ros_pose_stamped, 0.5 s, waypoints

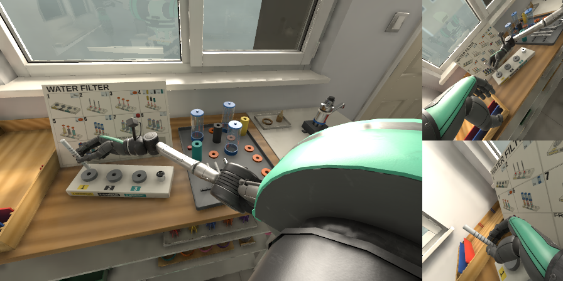R 649 -69 122, 1 99 -15, 100 -1 1, 6, tips 14 36 124, 23 57 125, 5 57 125, -10 42 56, -22 41 51. L 496 154 261, -1 0 -100, -58 81 0, 50, tips 15 -14 124, 21 -79 125, 4 -79 125, -12 -80 122, -27 -82 109. Base. Head -45 37. Camera 93 -62 542, 52 -57 -64, -71 -70 5
right_pose: {position: {x: 0.6493, y: -0.0692, z: 0.1220}, orientation: {x: -0.536, y: -0.534, z: -0.466, w: 0.459}}
right_gripper: {position: 0.0061}
right_thumb: {thumb_x: 0.0144, thumb_y: 0.0357, thumb_z: 0.1238}
right_index: {index_x: 0.0227, index_y: 0.0572, index_z: 0.1250}
right_middle: {middle_x: 0.0055, middle_y: 0.0565, middle_z: 0.1252}
right_ring: {ring_x: -0.0098, ring_y: 0.0421, ring_z: 0.0562}
right_little: {little_x: -0.0216, little_y: 0.0415, little_z: 0.0510}
left_pose: {position: {x: 0.4963, y: 0.1544, z: 0.2615}, orientation: {x: 0.305, y: -0.952, z: 0.001, w: 0.005}}
left_gripper: {position: 0.0498}
left_thumb: {thumb_x: 0.0150, thumb_y: -0.0144, thumb_z: 0.1243}
left_index: {index_x: 0.0210, index_y: -0.0792, index_z: 0.1252}
left_middle: {middle_x: 0.0040, middle_y: -0.0793, middle_z: 0.1254}
left_ring: {ring_x: -0.0124, ring_y: -0.0803, ring_z: 0.1216}
left_little: {little_x: -0.0272, little_y: -0.0817, little_z: 0.1094}
base: {forward: 0.0000, left: 0.0000, turn_left: 0.000}
head: {pan: -0.792, tilt: 0.643}

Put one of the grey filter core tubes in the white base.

right_pose: {position: {x: 0.6512, y: -0.0673, z: 0.1112}, orientation: {x: -0.515, y: -0.521, z: -0.481, w: 0.481}}
right_gripper: {position: 0.0000}
right_thumb: {thumb_x: 0.0153, thumb_y: 0.0574, thumb_z: 0.1157}
right_index: {index_x: 0.0214, index_y: 0.0472, index_z: 0.1212}
right_middle: {middle_x: 0.0055, middle_y: 0.0459, middle_z: 0.1204}
right_ring: {ring_x: -0.0099, ring_y: 0.0427, ring_z: 0.0557}
right_little: {little_x: -0.0209, little_y: 0.0406, little_z: 0.0518}
left_pose: {position: {x: 0.4961, y: 0.1543, z: 0.2616}, orientation: {x: 0.305, y: -0.952, z: 0.001, w: 0.006}}
left_gripper: {position: 0.0502}
left_thumb: {thumb_x: 0.0152, thumb_y: -0.0141, thumb_z: 0.1243}
left_index: {index_x: 0.0210, index_y: -0.0791, index_z: 0.1252}
left_middle: {middle_x: 0.0041, middle_y: -0.0798, middle_z: 0.1251}
left_little: {little_x: -0.0275, little_y: -0.0822, little_z: 0.1092}
base: {forward: -0.0001, left: -0.0001, turn_left: 0.000}
